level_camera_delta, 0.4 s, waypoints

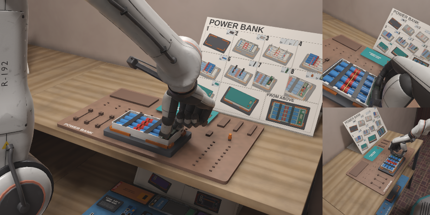R 47 486 876, -18 98 10, 49 0 87, 1, tips 25 50 153, 26 83 155, 9 61 105, -14 57 94, -30 55 85. Camera 527, 2 43 90, 100 -4 0

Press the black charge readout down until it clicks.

R498511498499500500499t499500502i500498500m500499495r500501496l501501497
